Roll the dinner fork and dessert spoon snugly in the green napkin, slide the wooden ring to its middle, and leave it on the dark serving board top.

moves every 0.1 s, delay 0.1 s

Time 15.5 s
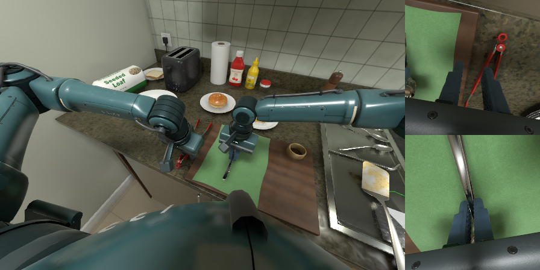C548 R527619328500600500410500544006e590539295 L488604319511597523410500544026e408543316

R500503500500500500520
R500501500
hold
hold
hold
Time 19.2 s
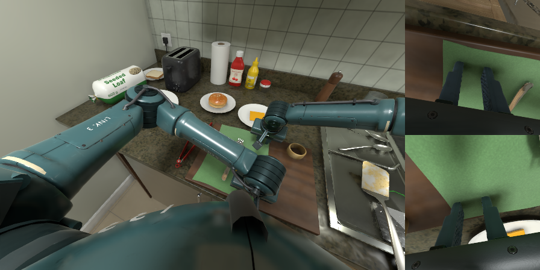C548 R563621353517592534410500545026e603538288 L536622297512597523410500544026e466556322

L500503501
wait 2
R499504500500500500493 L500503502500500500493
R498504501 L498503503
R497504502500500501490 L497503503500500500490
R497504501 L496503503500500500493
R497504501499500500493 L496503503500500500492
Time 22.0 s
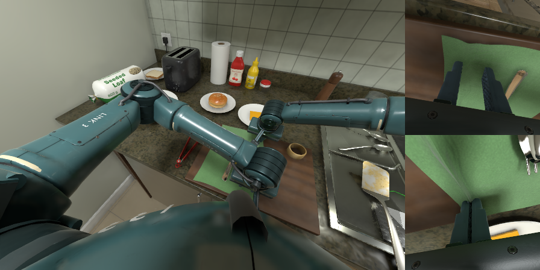C548 R560621354517592534410499544002e601538289 L535618299511597523411499545028e464553323

hold
hold
L500500501
L501501501
L504504501
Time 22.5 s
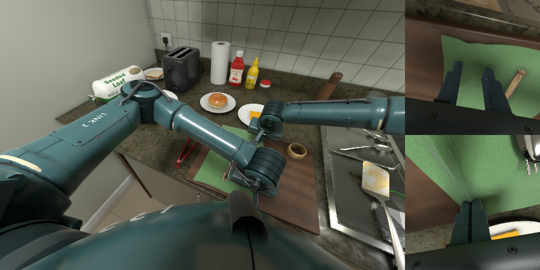C548 R560621354517592534410499544002e601538289 L535618299511597523411499545028e464553323

L506508500
L504510500500500499500
L502510500
L501507501
L500505501
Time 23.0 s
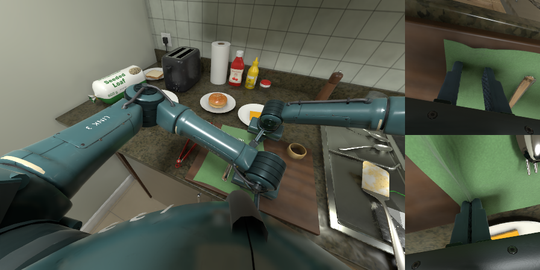C548 R560621354517592534410500544001e601538289 L537622299512596523411500545028e466556322

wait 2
L499505501500500501495
L498504502
L497504502499500500490
L496503503
L496503502500500501495
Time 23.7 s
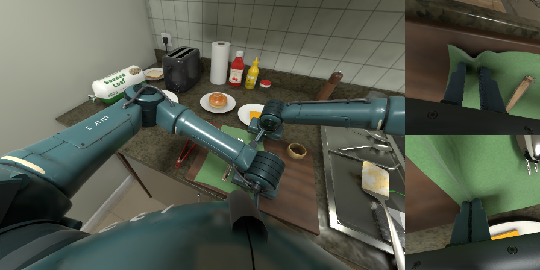C548 R560621354516592535410499544002e601538289 L536622300513597523411501545017e464556323

L496503502
L496503502500500500496
L496503503
L496504503500500501495
L496503503
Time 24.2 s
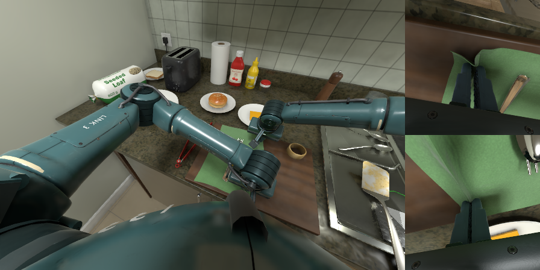C548 R560621354517592534410499544002e601538289 L535622300513596523411501545006e463555323

L496503502
hold
hold
hold
R497496501 L496496503
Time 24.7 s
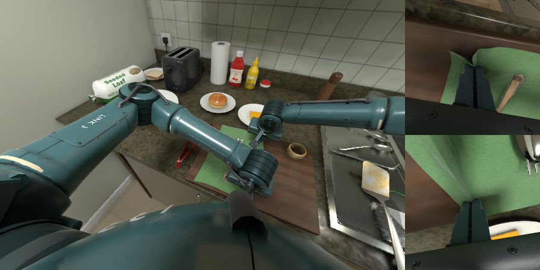C548 R560621354516592534410499544002e601538289 L534622301512596523411500545002e462555323

R493488503499500500500 L493488505
R487480506 L489480507
R482477508 L484477509
R477481511499500500500 L479481511
R474489514 L476488513
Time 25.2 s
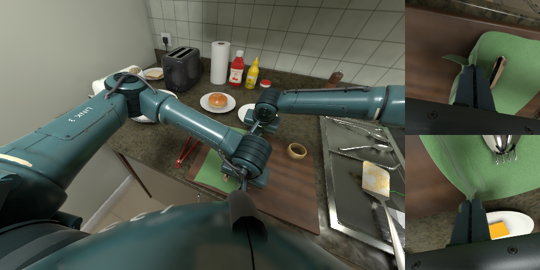C548 R552611357516593533410500544001e595535292 L527613305512597523411500545002e454549325

R473496514e473499514 L475496513
R474501513 L477502512
R480506511501500500500 L482509509500499501500
R486512507 L487513507
R490514505 L491514505
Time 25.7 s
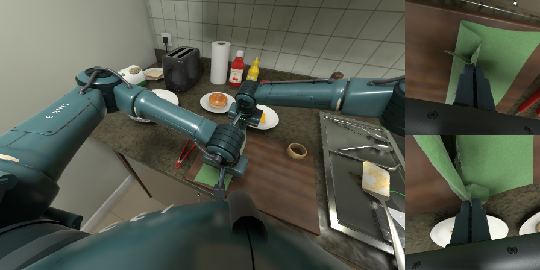C548 R540612363517593533410500545001e585536297 L517614310511597523410500544002e443548326

R492513504 L493512503
R496507502 L496508502
L499503500
hold
hold
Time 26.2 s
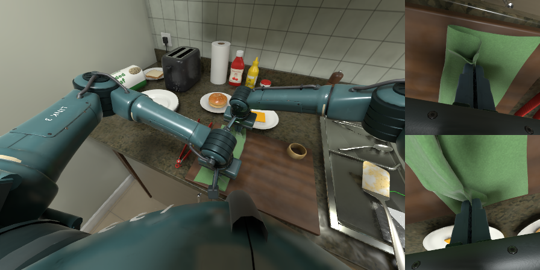C548 R538616364516593533410500544001e581540298 L514618311511597523410500544002e439550325

hold
hold
R500500500500500500524 L500500500500500500520
hold
hold
hold
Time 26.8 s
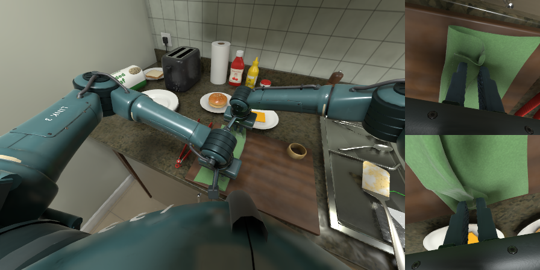C548 R538616364516593533410500544021e581540298 L514618311511597523410500544022e440550325

hold
hold
R500497501 L500497501
R499491501 L499491501
R495487502 L496486501500501499500
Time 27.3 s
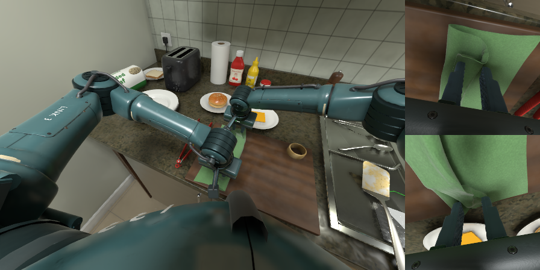C548 R538615364516593533410500544025e581539298 L514616311511597523410500544022e439549325

R490486504 L491483501
R482490507500501499500 L483487503
R474498509 L474496503
R473506509e472506506 L472505503
R480513507 L477513503
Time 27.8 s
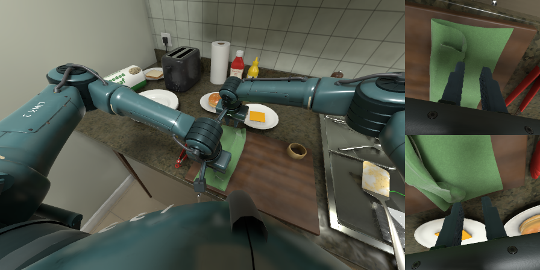C548 R528611368517593533411501545025e574539300 L505611312512597523411500545022e430546324

R488516505 L486517502
R494516503 L493516502
R497510501 L497510502
R499504500 L499505500
hold
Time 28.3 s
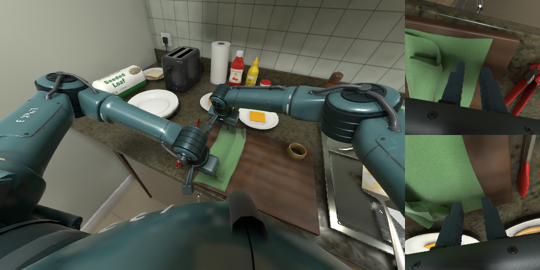C548 R523618369517593533411501545025e565544301 L500618313512597523411501545022e423550322

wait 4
L501499500
hold
hold
hold
R501502500 L501503500
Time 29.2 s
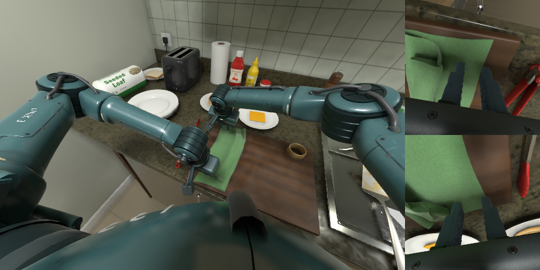C548 R524618369517593533411501545025e566544301 L500618313512597523411501545022e423549322

R503506499501499501500 L503507499
R503509499 L503509498500500501500
R502509500 L502509499
R500507501 L500508501
R500506501 L500506501
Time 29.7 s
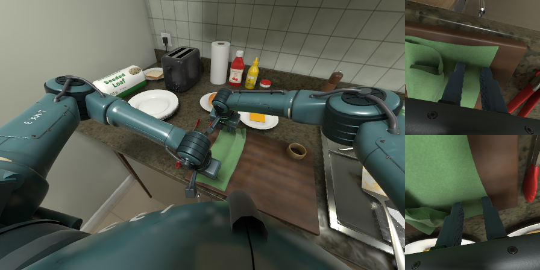C548 R525621369516593534410499545025e567545301 L501622312511597523411500545022e425551323

hold
hold
R500506500499500500495 L500505501500500500496
R501505499 L501504500
R502505499499500500490 L502504499499500500492
R503504498 L502503499
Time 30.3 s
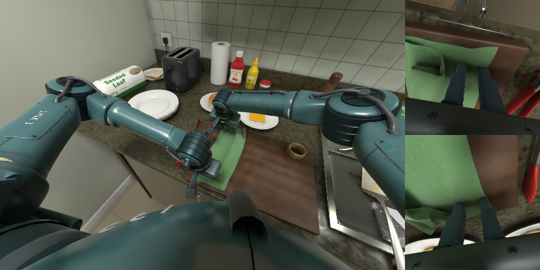C548 R525621370516593534410499545017e567546301 L502622312512596523411500545014e425552323

R504504498499500500496 L501503499500500500497
R504504498 L502503499
R504504498500500499496 L502503499499500500497
R504504498 L503503499
R504504498499500500495 L502503499500500500495
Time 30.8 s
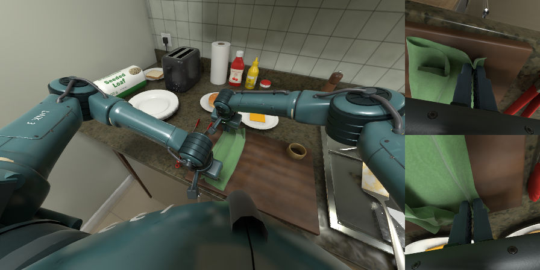C548 R526621369517592535410500544005e569545301 L503622312512597523411501545005e427552323

R505504498 L502503498
L502503498
hold
hold
hold
R505496497 L503496498499500501500
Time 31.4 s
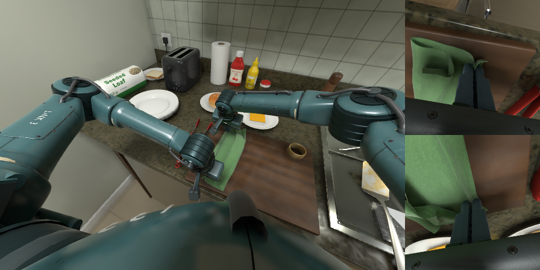C548 R527621368516593534410499544002e570545301 L504622311512596524411500545002e428552323

R508488495 L507488497
R513479493 L511481496
R516477490 L514478493499500500500
R522482488499501499500 L519481491
R526490486e525487491 L523488489
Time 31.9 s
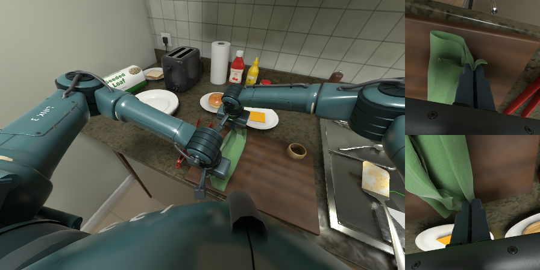C548 R533613365517593534410500544002e578540299 L508615309511597522411500545002e433549324

R527497486e527491489 L522496490
R526500487e525493489 L519503490
R521507489 L515509492
R514512492 L511513495
R510515494 L507514496
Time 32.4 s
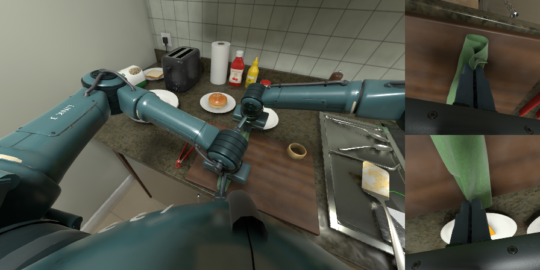C548 R546612358517593533411501545002e591536294 L519614304511597522411500545002e447551325

R508513496500500500500 L505512497
R504508498 L504507498
hold
hold
hold
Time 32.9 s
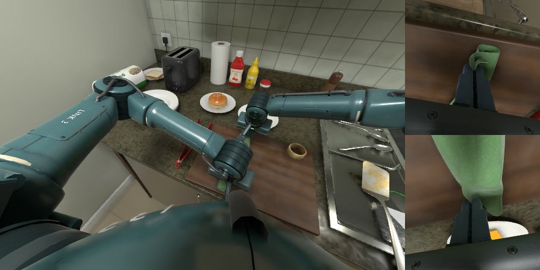C548 R549617356517593533411501545002e593538293 L521618303511597522411500545002e449553325

R500500500
R500500500500500500522 L500500500500500500522
hold
hold
hold
R500499500
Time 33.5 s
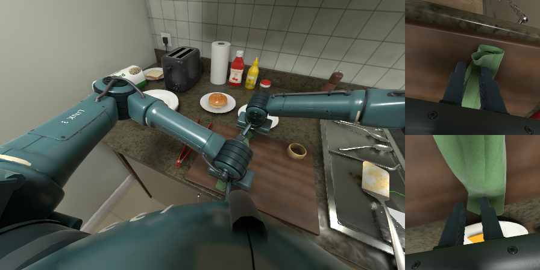C548 R549617356517593533411501545024e593538293 L521618303511597522411500545024e449553325

R503492499 L501495499
R507485496501499500540 L503490498
R514483492503498500540 L505487497501500500500
R522486487505496499540 L505487498500499500522
R534492481508493498540e535490473 L505488501499499501500
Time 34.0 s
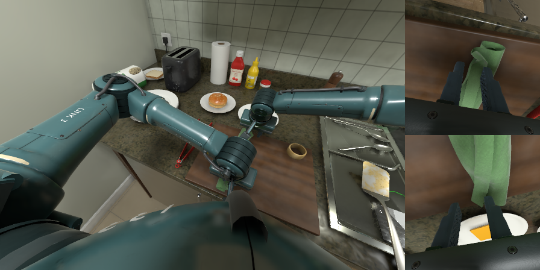C548 R554611354517592536410500543041e601534288 L522614302511597523411500545024e451550325

R542500475512490496540e544495462 L506489505497500502500
R547502470514489496533e549501451 L507493513491500504500
R548502469515488496500e546506444 L507497523485500507500
R544503471514489496500e542515439 L507500531481500510500
R537502475512490496500e532521442 L507500534479500511500
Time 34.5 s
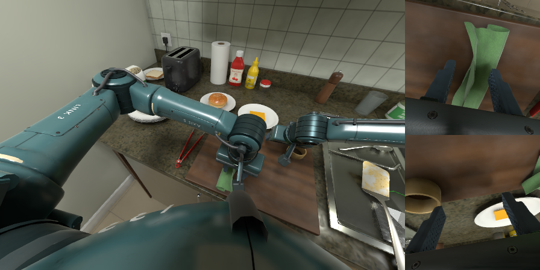C548 R575610342514581558404498527082e621533268 L525610308505599510410500544046e451548326

R528501482509493496500e522516453 L508500534479500510500
R519501488506496498500e512509468 L507501532480500510500
R509501495502498499500 L505500525485500507500
L503499516491500504500
L501500508496500502500
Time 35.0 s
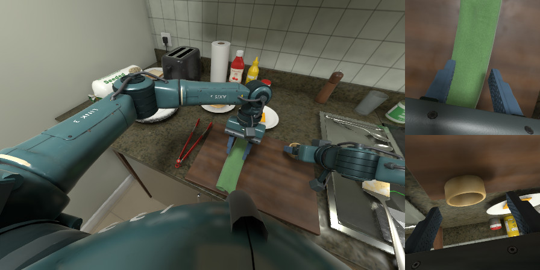C548 R588610333510571570401500515088e632540247 L529609325487595473410500544046e464551323

R500500500 L500500503499500501500
hold
hold
hold
L500500500
R501503502e500496503 L501504501
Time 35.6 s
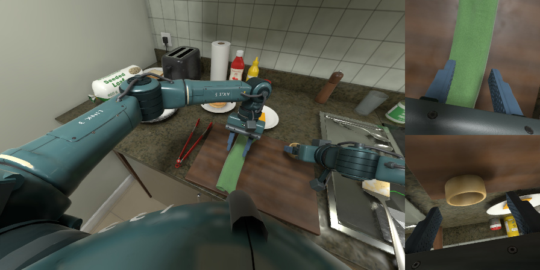C548 R588610333510571570401500515088e632540247 L530609327485595471411500545046e465551323

R503507506 L501510504
R505513509 L501517504
R507518512 L501521503
R507516513 L501520502
R505513510 L500518501
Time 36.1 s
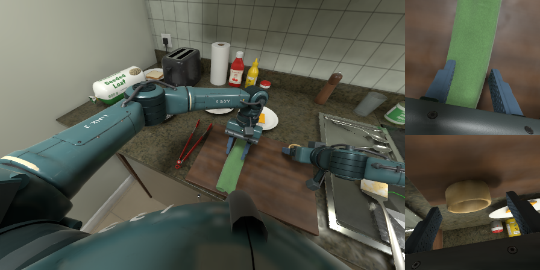C548 R590617337510571570401500515088e631542251 L530617328485595471410500544046e467555322

R503508506501500499500 L500512500
R501504503 L500505500
R500501501500500500500
R500500500
R500500500500500500495 L500500500500500500495
